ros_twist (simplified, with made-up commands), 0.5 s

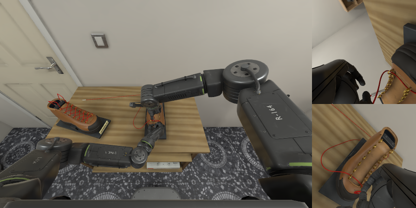R 467 17 194, -36 -5 -93, 93 -13 -35, 0, tips 15 34 90, 16 42 91, 6 38 54, -8 35 48, -18 34 44. L 447 5 174, 97 17 -18, -17 98 -1, 6, tips 14 -26 90, 15 -53 92, 5 -37 62, -9 -33 56, -18 -33 50. Base. Head 0 50. Camera 131 1 713, 64 0 -77, 0 -100 0

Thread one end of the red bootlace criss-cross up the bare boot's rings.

right_twist: {linear: {x: -0.003, y: -0.052, z: 0.007}, angular: {x: -0.05, y: 0.12, z: -0.23}}
right_gripper: {position: 0.000}
right_thumb: {thumb_x: 0.000, thumb_y: 0.000, thumb_z: 0.000}
right_index: {index_x: 0.000, index_y: 0.000, index_z: 0.000}
right_middle: {middle_x: 0.000, middle_y: 0.000, middle_z: 0.000}
right_ring: {ring_x: 0.000, ring_y: 0.000, ring_z: 0.000}
right_little: {little_x: 0.000, little_y: 0.000, little_z: 0.000}
left_twist: {linear: {x: -0.011, y: -0.047, z: 0.011}, angular: {x: -0.11, y: 0.01, z: -0.09}}
left_gripper: {position: 0.006}
left_thumb: {thumb_x: 0.000, thumb_y: 0.000, thumb_z: 0.000}
left_index: {index_x: 0.000, index_y: 0.000, index_z: 0.000}
left_middle: {middle_x: 0.000, middle_y: 0.000, middle_z: 0.000}
left_ring: {ring_x: 0.000, ring_y: 0.000, ring_z: 0.000}
left_little: {little_x: 0.000, little_y: 0.000, little_z: 0.000}
cmd_vel: {linear: {x: 0.000, y: 0.000}, angular: {z: 0.000}}
head: {pan: 0.00, tilt: 0.00}
